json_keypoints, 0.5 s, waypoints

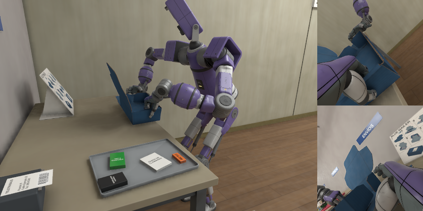R 337 -287 898, 18 97 -17, 94 -12 31, 96, tips 15 -28 114, 21 121 115, 4 122 115, -12 123 111. L 446 23 843, 21 -16 -96, 16 98 -13, 8, tips 16 -36 123, 23 -60 124, 7 -59 123, -10 -43 53. Base. Camera 1020 978 1230, -53 -80 -29, -83 56 -1
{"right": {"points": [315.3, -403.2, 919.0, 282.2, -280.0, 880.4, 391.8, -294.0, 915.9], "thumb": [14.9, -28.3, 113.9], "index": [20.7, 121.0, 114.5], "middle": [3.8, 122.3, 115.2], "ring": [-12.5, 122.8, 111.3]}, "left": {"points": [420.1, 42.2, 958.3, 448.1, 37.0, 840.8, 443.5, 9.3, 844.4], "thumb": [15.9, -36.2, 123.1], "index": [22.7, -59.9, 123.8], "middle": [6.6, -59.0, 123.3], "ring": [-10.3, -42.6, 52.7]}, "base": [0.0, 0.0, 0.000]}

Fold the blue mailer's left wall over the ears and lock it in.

{"right": {"points": [334.1, -391.6, 918.3, 297.8, -269.5, 879.2, 407.2, -280.1, 916.1], "thumb": [14.9, -32.0, 110.1], "index": [20.7, 124.8, 110.7], "middle": [3.7, 126.1, 112.3], "ring": [-12.5, 126.6, 108.4]}, "left": {"points": [420.2, 35.9, 957.8, 444.9, 33.9, 839.3, 439.7, 2.2, 843.2], "thumb": [15.6, -34.3, 122.9], "index": [22.8, -61.3, 123.8], "middle": [6.6, -60.5, 123.3], "ring": [-10.3, -42.6, 54.3]}, "base": [-0.1, 0.1, 0.000]}
